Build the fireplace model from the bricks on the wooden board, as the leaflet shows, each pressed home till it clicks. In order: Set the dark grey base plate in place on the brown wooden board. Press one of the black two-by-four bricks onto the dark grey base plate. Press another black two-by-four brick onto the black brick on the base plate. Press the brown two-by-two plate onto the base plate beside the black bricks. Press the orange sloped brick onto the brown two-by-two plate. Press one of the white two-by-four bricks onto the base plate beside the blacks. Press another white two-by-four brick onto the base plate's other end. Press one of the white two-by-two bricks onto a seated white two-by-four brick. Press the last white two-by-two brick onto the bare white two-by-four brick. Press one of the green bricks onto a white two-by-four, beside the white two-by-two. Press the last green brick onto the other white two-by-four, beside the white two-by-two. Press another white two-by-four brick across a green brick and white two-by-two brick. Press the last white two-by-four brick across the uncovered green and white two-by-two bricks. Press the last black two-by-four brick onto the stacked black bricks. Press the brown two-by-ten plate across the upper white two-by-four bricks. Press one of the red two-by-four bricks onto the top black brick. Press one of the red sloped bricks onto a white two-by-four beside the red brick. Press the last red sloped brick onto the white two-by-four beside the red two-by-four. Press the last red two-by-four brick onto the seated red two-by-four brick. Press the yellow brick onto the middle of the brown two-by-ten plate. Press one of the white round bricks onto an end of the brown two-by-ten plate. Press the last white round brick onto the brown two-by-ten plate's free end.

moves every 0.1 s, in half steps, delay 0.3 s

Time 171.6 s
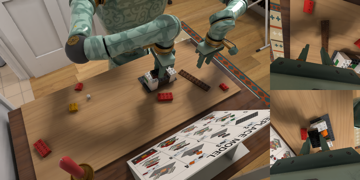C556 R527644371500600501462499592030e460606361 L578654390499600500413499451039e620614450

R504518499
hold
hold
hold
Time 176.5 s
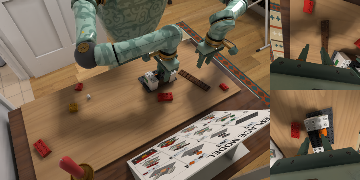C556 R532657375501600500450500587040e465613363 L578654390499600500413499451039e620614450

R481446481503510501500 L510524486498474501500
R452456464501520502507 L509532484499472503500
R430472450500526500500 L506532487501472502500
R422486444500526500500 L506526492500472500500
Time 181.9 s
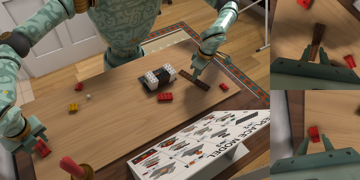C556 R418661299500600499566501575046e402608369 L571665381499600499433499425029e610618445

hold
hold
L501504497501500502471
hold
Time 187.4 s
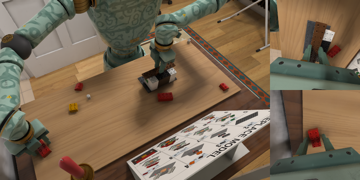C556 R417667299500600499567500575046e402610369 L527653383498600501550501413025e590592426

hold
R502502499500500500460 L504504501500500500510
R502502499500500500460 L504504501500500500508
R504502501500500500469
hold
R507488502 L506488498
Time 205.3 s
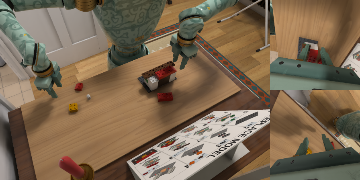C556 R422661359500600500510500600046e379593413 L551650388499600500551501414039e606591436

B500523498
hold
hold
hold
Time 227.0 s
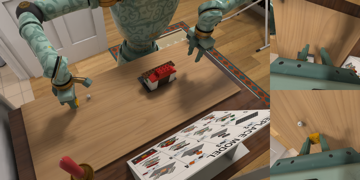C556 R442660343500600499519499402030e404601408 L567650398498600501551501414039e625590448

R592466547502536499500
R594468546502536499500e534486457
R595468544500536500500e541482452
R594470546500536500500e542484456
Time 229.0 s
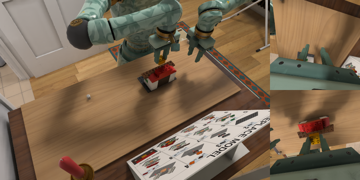C556 R528640383499600500414499449030e461594372 L567650398498600501551501414039e625590448

R500556500
R502544499
R504518499
R503510501
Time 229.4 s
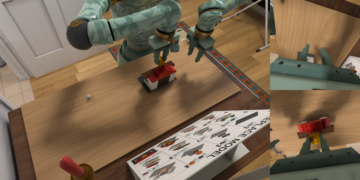C556 R528643383499600500414499449030e460596372 L567650398498600500551501414039e625590448

R503512501
R503518501
R501522504
R501522504
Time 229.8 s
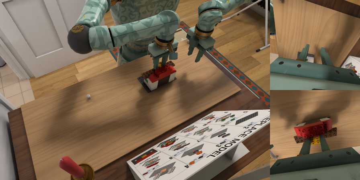C556 R528649383499600500414499449030e460599372 L567650398498600500551501414039e625590448

R501518504500500500500
R501510504
R501504504
hold
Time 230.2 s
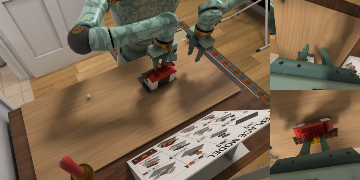C556 R528651382500600500414500449030e460600372 L567650398498600500551501414039e625590448

hold
R501500502
hold
R501500504
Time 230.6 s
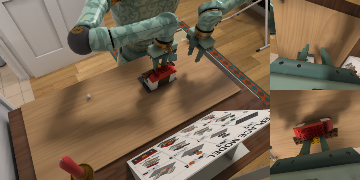C556 R528651382500600499414500449030e460600372 L567650398498600500551501414039e625590448

hold
R502500506500500500510
R501500504500500500509
hold
hold
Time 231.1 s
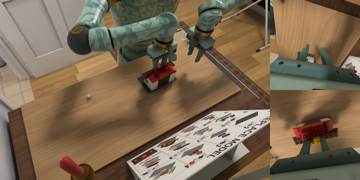C556 R528651382500600499414500449030e459600372 L567650398498600500551501414039e625590448

L502502506500500500491
R503480503 L504500524500494500500
R503452503 L508498548500484500500
R497428503 L511498570498478501500
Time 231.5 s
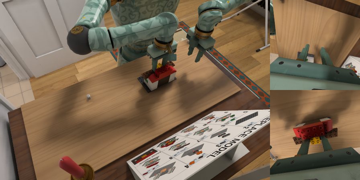C556 R527651382500600500414500449039e459600372 L567650398498600500551501414038e625590448

R485418499501500502491 L514504584498476501500
R458436487501490502500 L515510592500476500500
R426470477500476500500 L515514592502478499500
R410498472500468500500 L514520590502478499500
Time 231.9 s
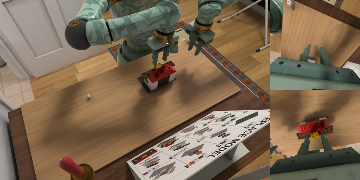C556 R526639382500600499414500449038e459595372 L569650409498600499561500421030e629587453

R407514470500466500500 L514522590500478500500
R409522470500466500500 L516528590500478500500
R410528472501466502500 L515534588502476499500
R410534472501466502500 L513534574503476501500
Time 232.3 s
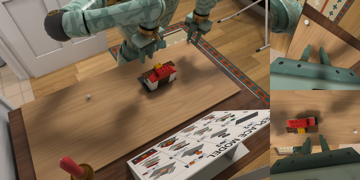C556 R510633376500600500425500434030e444589377 L571653428499600499574500433030e637584462

R412538471498466501500 L510532554501478502500
R413540473498466501500 L507524532500486500500
R413542473501466502500
R416544472500466500500 L501502508502500499500
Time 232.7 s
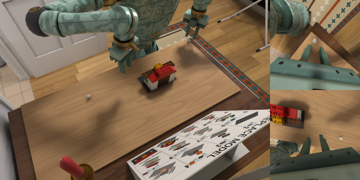C556 R490639369501600500445501417030e424593387 L574659445498600499585501447030e643586470

R417546473500466500500
R417548473498466501500 L502502506
R419550473498466501500
R432544479500466500500
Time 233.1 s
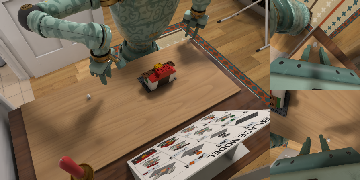C556 R471649362501600500468501405030e411598399 L574661447499600500587501452030e644587471

R449536486500466500500
R472524493499476503500
hold
R501500504500498500500
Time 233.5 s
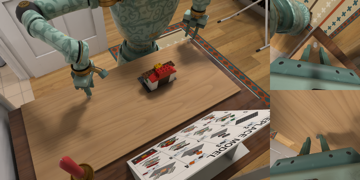C556 R454659356501600501493501400030e404601409 L574661447499600500587501451030e644587471

hold
hold
R503500503
hold
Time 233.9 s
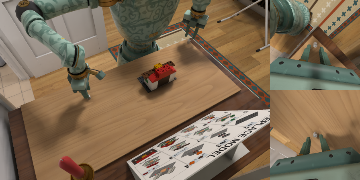C556 R451661355501600500501500400030e403601411 L574661447499600500587501451030e644587471

hold
R506500504
hold
hold
hold
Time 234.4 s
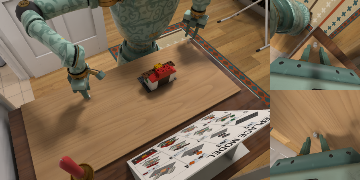C556 R451661355501600500501500400030e403601411 L574661447499600500587501451030e644587471

L503524503
L503544503
L504540501
L504524501e486520471
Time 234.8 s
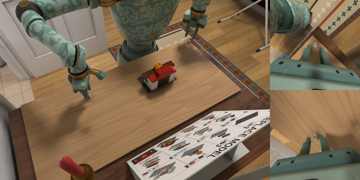C556 R452661355501600500501500400030e403601410 L574661447499600500587501451030e644587471

L504512501
hold
hold
L501504504500500500470
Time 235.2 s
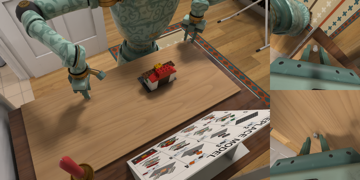C556 R452661355501600500501500400030e403601410 L574668448499600500587501451030e644594470

hold
hold
hold
L503498501
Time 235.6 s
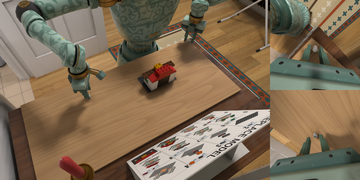C556 R452661355501600500501500400030e403601410 L574668447499600500587501451015e644594470

L499474498
L494450487500502500500
L477444463500510500500
L458450438500518500500
L449458425500522500500
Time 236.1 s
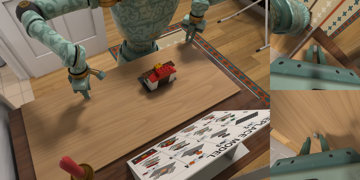C556 R452661355501600500501500400030e403601410 L574666447499600500587501451014e644592470

L448464421500522500500
L448466421498522501500
L448470421498522501500
L448474421498524501500
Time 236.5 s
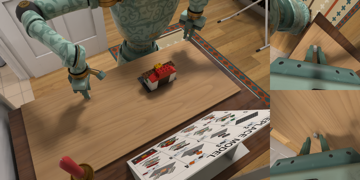C556 R452661355501600500501500400030e403601410 L567655437499600500582501443014e635583460

L447476419498524501500e412512435
L446480417498522501500e407520437
L447488419498522501500
L451502426498522501500
